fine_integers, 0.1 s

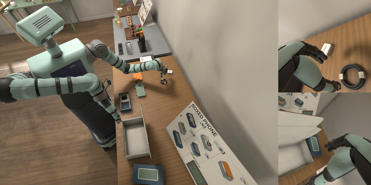R 491 70 1095, 0 0 -100, 100 0 0, 81, tips 13 -10 103, 18 89 104, 3 90 105. L 303 631 864, 0 -1 -100, 23 -97 1, 55, tips 13 -6 104, 18 -73 106, 3 -74 106. Base. Camera 857 17 1692, -52 32 -79, 61 78 -9
49108,6985,109483,-22215,-22210,-5,8060,1259,-1033,10330,1784,8897,10428,338,8962,10529,30288,63054,86362,31073,3543,-4,5474,1260,-586,10423,1762,-7272,10554,344,-7367,10570,0,0,0

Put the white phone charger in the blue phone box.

49108,6978,109486,-22220,-22214,-14,8060,1258,-1031,10331,1785,8896,10429,337,8961,10529,30480,68523,86345,30979,5049,-11,5590,1254,-498,10471,1759,-7351,10552,346,-7409,10588,-7,27,-2
